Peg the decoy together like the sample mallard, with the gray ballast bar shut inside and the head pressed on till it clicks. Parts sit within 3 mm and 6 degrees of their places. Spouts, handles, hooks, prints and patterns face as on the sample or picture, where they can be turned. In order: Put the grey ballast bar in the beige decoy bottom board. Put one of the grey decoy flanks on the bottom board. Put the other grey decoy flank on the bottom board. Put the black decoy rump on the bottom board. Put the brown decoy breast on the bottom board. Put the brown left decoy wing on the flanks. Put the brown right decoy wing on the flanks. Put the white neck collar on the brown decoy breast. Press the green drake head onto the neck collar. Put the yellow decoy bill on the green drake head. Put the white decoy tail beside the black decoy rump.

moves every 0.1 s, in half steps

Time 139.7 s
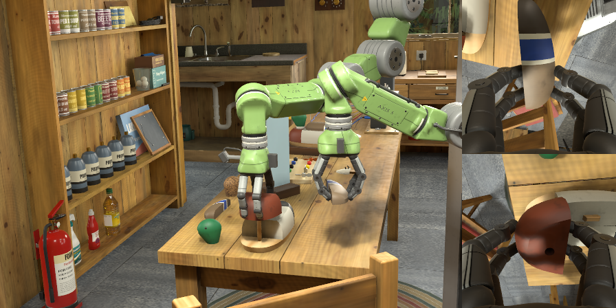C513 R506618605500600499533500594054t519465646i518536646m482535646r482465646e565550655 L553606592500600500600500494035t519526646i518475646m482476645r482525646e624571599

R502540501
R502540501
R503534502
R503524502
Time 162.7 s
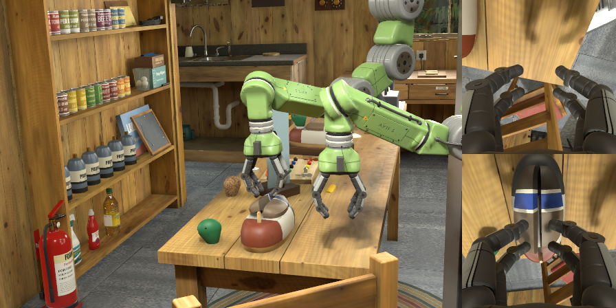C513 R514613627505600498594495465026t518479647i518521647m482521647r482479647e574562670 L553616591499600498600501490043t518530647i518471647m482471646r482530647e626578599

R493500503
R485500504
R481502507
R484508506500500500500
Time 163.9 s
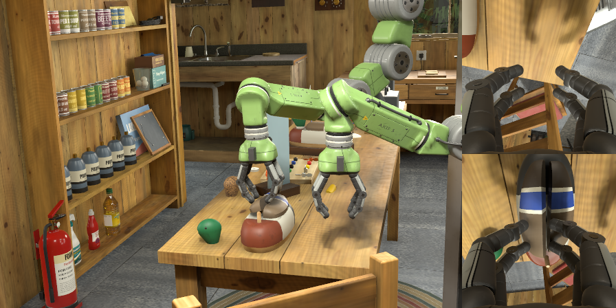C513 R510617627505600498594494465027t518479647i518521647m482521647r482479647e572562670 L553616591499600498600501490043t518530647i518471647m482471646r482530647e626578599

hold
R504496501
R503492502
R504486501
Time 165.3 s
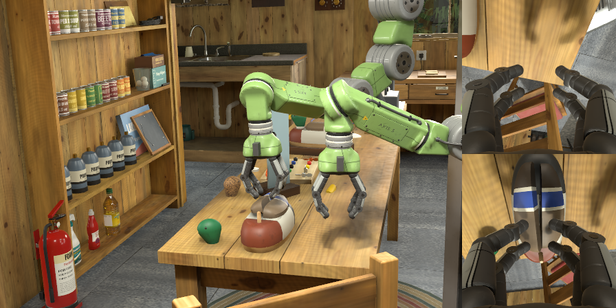C513 R513614626505600498594494465027t518479647i518521647m482521647r482479647e574562670 L553616591499600498600501490043t518530647i518471647m482471646r482530647e626578599

R506516499
R506522499
R507526500
R509532501
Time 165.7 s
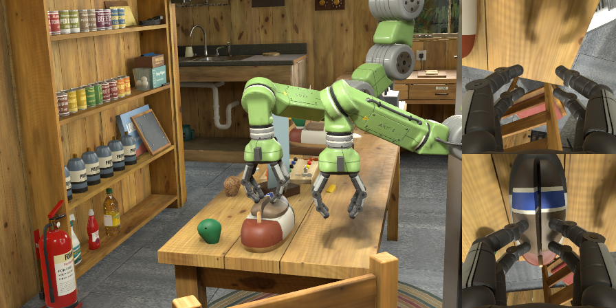C513 R514617626504600498594495465026t518479647i518521647m482521647r482480646e575564670 L553616591499600498600501490043t518530647i518471647m482471646r482530647e626578599

R508534503
R507534504r500497502
R507534504
Rt500498501i500501501r500496502
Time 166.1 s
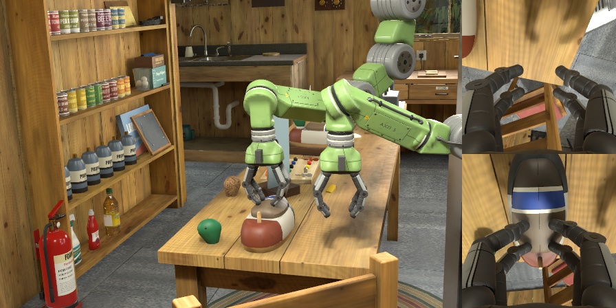C513 R514618626503600498594496465025t518480646i518521646m482521646r482481645e574564670 L553616591499600498600501490043t518530647i518471647m482471646r482530647e626578599

R507526504t501497501
R507516504r500495502
R507508504t501497502r500495503
R507502504t500497502i500502501r500494503
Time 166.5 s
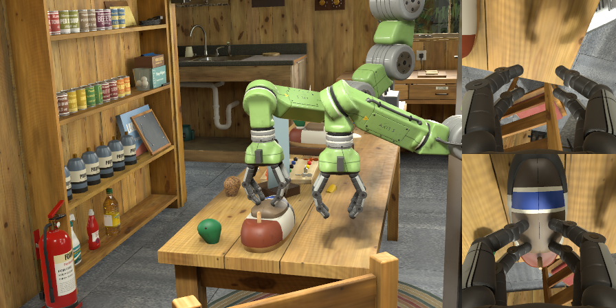C513 R514618626504600498594495465026t519479646i518521646m482521647r482480645e575564670 L553616591499600498600501490043t518530647i518471647m482471646r482530647e626579599

Ri500501501r500494503
Rt500498501
R504504505i500499500
R502504504501500498500t500501499r500495502
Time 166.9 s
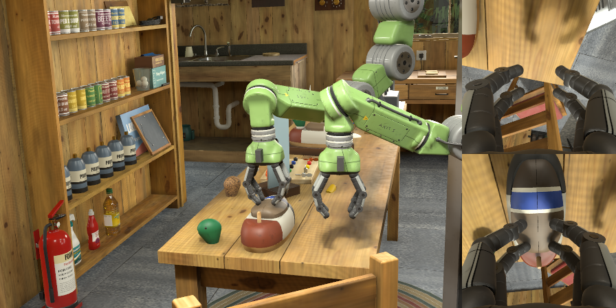C513 R514618625504600498594495466030t519477648i518522647m482522647r482479647e575564670 L553616591499600498600501490043t518530647i518471647m482471646r482530647e626578599

R502504504t500502499r500495502
hold
R498496511
R488488518501504498500
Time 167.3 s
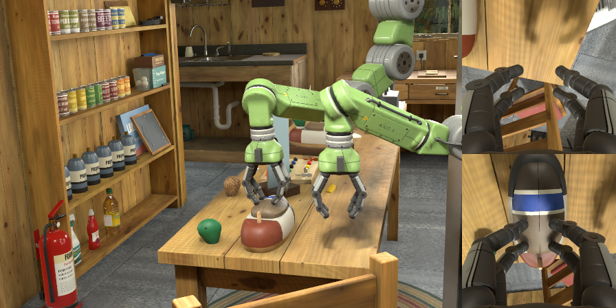C513 R514617627505600498594495465027t519478647i518522647m482522647r482475649e575564670 L553616591499600498600501490043t518530647i518471647m482471646r482530647e626578599

R466478540500510500500r500500499
R444476561500514500500r500503498
R431484584502520501500r500504498
R425492594502522501500
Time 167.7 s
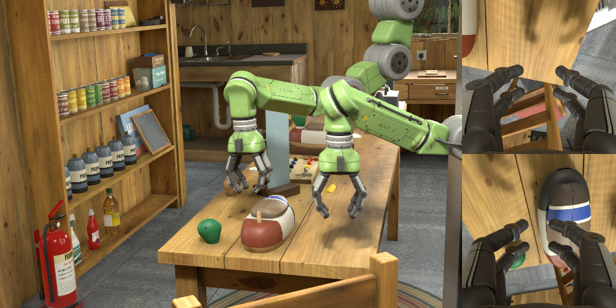C513 R501614641505600498589495454027t519478647i518521647m482522647r482477647e569561673 L553616591499600498600501490043t518530647i518471647m482471646r482530647e626578599

R429498599502522501500
R433498600501522503500
R440498600501524503500
R446498599502524501500e462480535
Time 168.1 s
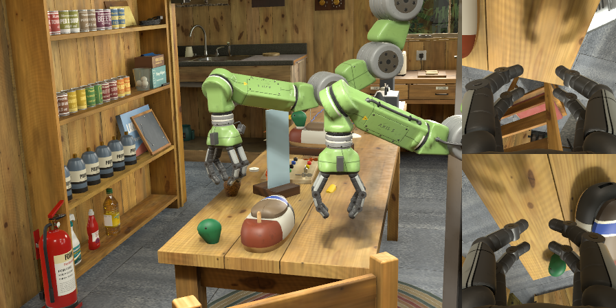C513 R487614662504600497580495440027t519478647i518521647m482522647r482478647e561559681 L553616591499600498600501490043t518530647i518471647m482471646r482530647e626578599

R453498599502524501500e467480535
R459498597501524503500e470484538
R465498599502522504500
R470498598503522502500
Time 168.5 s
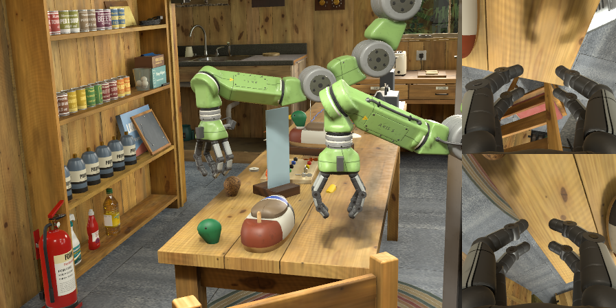C513 R478614683503600497569496427027t519478647i518521647m482522647r482478647e554555689 L553616591499600498600501490043t518530647i518471647m482471646r482530647e626578599

R477498598502524501500
R485498598502524501500
R491498600502522501500
R496500599502522501500
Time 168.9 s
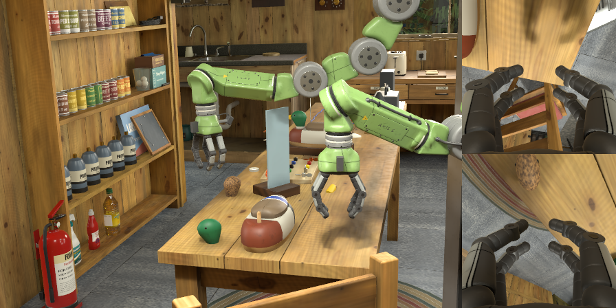C513 R474614704502600497555497417027t519478647i518521647m482522647r482478647e551553698 L553616591499600498600501490043t518530647i518471647m482471646r482530647e626578599

R502502598502524501500
R508508599502524501500
R515512599502522501500
R522518599502522501500
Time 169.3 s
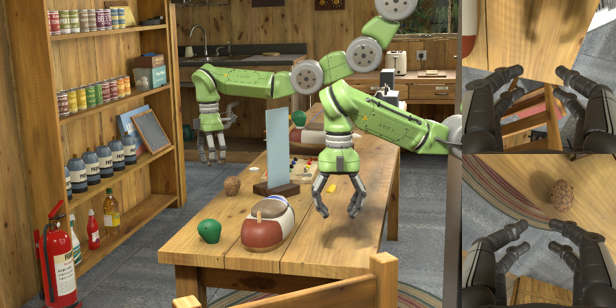C513 R476616723502600497542497409027t519478647i518521647m482522647r482478647e550552707 L553616591499600498600501490043t518530647i518471647m482471646r482530647e626578599

R527522600503524502500
R532528599504524501500
R540532599503522499500
R546532601502522501500
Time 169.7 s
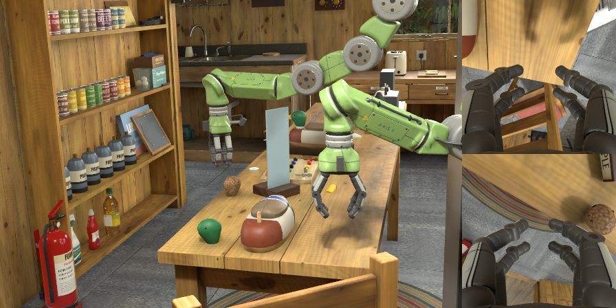C513 R483623747501600498524498403027t519478647i518521647m482522647r482478647e553554716 L553616591499600498600501490043t518530647i518471647m482471646r482530647e626578599

R553532601502524501500
R558530600502524501500
R563526600502522501500
R570522600503522499500
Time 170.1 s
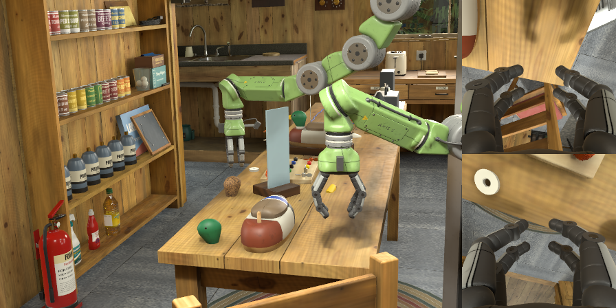C513 R495630769500600499507499400027t519478647i518521647m482522647r482478647e558556726 L553616591499600498600501490043t518530647i518471647m482471646r482530647e626578599

R573516595503522499500
R570512586503520499500
R555506566502516501500
R537500542502510501500
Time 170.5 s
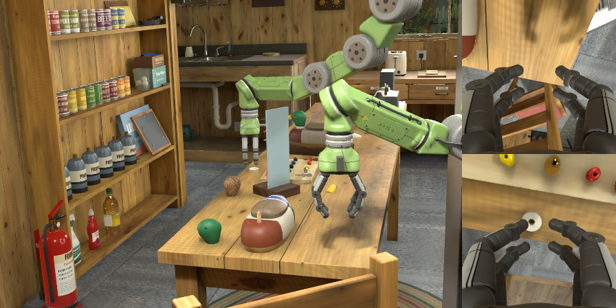C513 R508632785500600499494499400027t519478647i518521647m482522647r482478647e564556734 L553616591499600498600501490043t518530647i518471647m482471646r482530647e626578599

R519498518
R507498504
R503498499501500498500
hold
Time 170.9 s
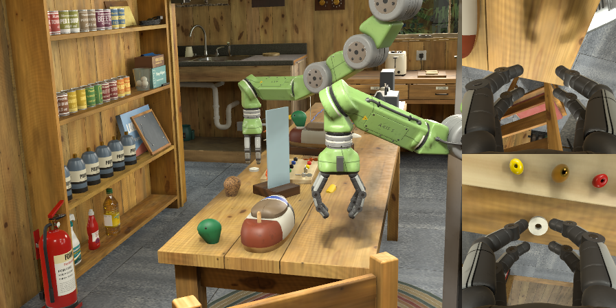C513 R509632787500600500493500400027t519478647i518521647m482522647r482478647e565556735 L553616591499600498600501490043t518530647i518471647m482471646r482530647e626578599

hold
hold
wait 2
R502496497
hold
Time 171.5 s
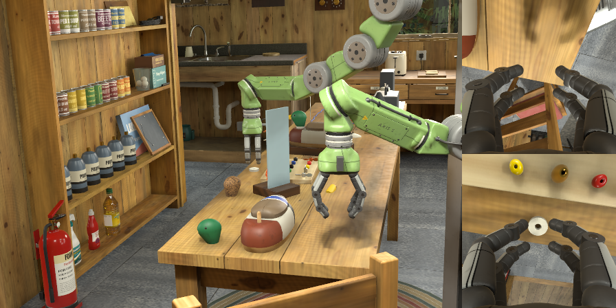C513 R509632786501600500493500400027t519478647i518521647m482522647r482478647e565556735 L553616591499600498600501490043t518530647i518471647m482471646r482530647e626578599

R502498497
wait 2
Rt500498501i500503501m500503501r500498501
Rt500485504i500515504m500515504r500485504
Rt500466504i500533504m500534504r500466504
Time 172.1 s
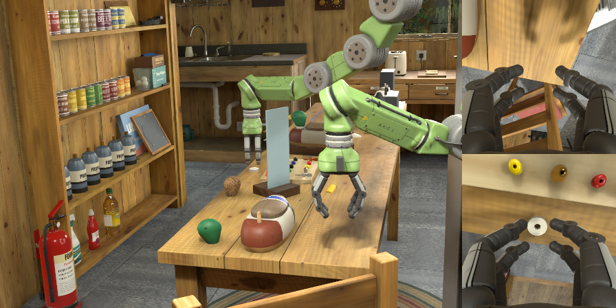C513 R509632786501600500493500400035t519474648i518525649m482526648r482475648e565556735 L553616591499600498600501490043t518530647i518471647m482471646r482530647e626578599

Rt500456500i500541500m500543500r500457500
Rt500464496i500538496m500537496r500463496
Ri500524495m500523495r500477495
Rt500491497
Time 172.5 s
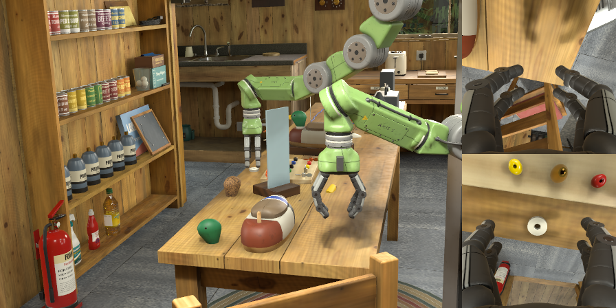C513 R509632786501600500493500400125t519429648i518570648m482570648r482430648e565556735 L553616591499600498600501490043t518530647i518471647m482471646r482530647e626578599

hold
hold
Rt499500500
R504498501t500510500i500495500m500494500r500506500
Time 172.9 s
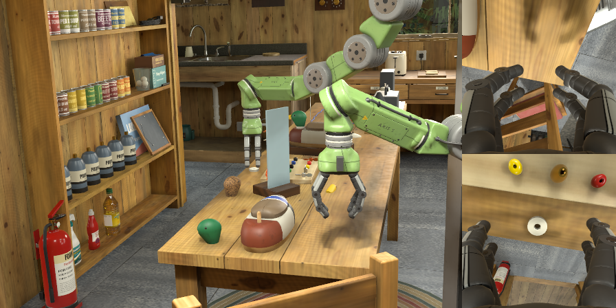C513 R509632786501600500493500400126t519425646i518573647m482574647r482426647e565556735 L553616591499600498600501490043t518530647i518471647m482471646r482530647e626578599

R503498502502502501500t500513500i500489500m500489500r500511500
R503496502t500511500i500489500m500488500r500512500
R503496502t500508500i500490500m500489500r500511500
R503498502499500502500t500506500i500490500m500489500r500511500
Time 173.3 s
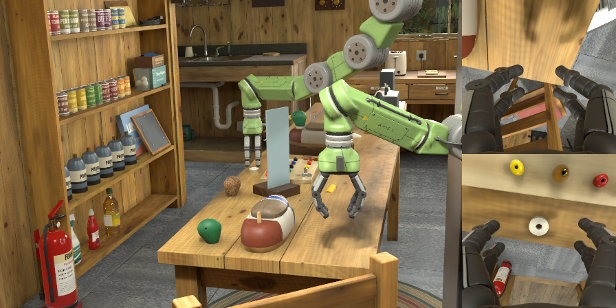C513 R509632787500600501492501400108t519438647i518562647m482562647r482438647e565556735 L553616591499600498600501490043t518530647i518471647m482471646r482530647e626578599

R503498499t500505500i500490500m500489500r500511500
Rt500505500i500490500m500489500r500511500
Rt500506500i500490500m500489498r500511498
R503500499t500507499i500489496m500489493r500512493
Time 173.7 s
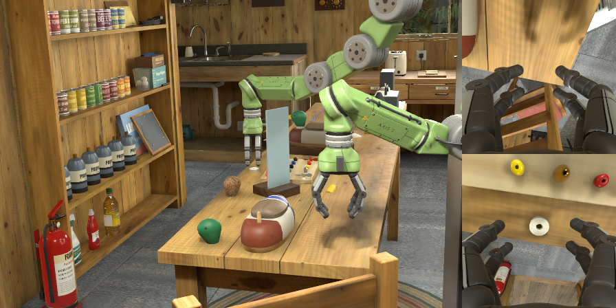C513 R509632787500600500492500400087t519446647i518549647m482547646r482453646e566556735 L553616591499600498600501490043t518530647i518471647m482471646r482530647e626578599

R503508499t500508500i500489493m500488488r500512488
R504520498t500509498i500488487m500488486r500512486
R504536498t500509494i500490486m500496493r500504493
R504544498t500509491i500497493m500496495r500503495
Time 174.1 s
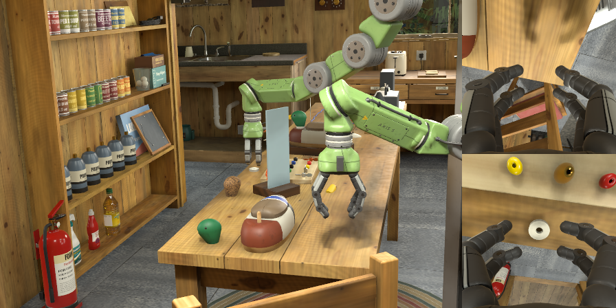C513 R510636787500600500492500400063t519456646i518535637m482533634r482467634e565556736 L553616591499600498600501490043t518530647i518471647m482471646r482530647e626578599

R501542498t500509488i500498496
R501534498t500509493i500499500m500498499r500501499
R501518498t500505501i500494497m500495498r500505498
R505510496t500501504i500493497m500494498r500507498
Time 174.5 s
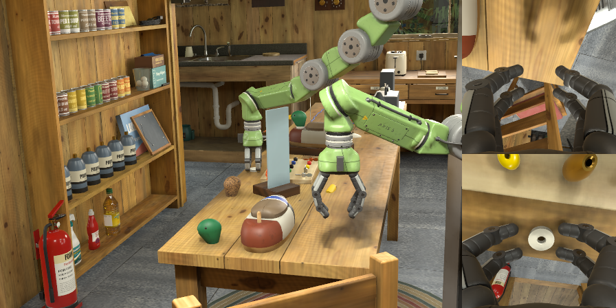C513 R509643788500600501492501400048t519467633i518532632m482531631r482469631e563554738 L553616591499600498600501490043t518530647i518471647m482471646r482530647e626578599

Rt500500503i500494498m500494498
Rt500501499i500494499m500495499r500506499
Rt500503497i500495499m500495499r500505499
Rt500504497i500495500m500495500
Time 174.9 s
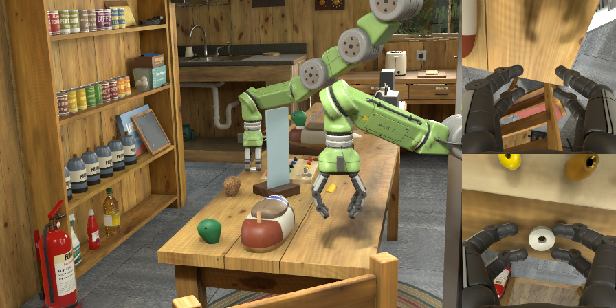C513 R509643788500600501492501400041t519467634i518524629m482524629r482476629e562554738 L553616591499600498600501490043t518530647i518471647m482471646r482530647e626578599

Rt500504497i500496500m500496500r500504500
R504504493t500503498m500497500r500503500
Rt500504499i500495500m500495500r500505500
Rt500504500r500505500
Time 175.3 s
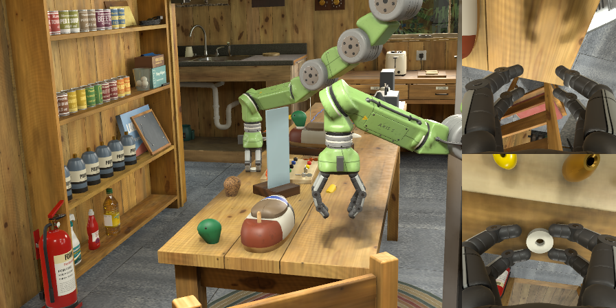C513 R509645787500600500492500400031t518472629i518519629m482519629r482481629e562554738 L553616591499600498600501490043t518530647i518471647m482471646r482530647e626578599

Rt500504500i500495500m500495500r500505500
Rt500504500i500496500m500496500r500504500
Rt500504500i500495499m500496499r500504499
hold
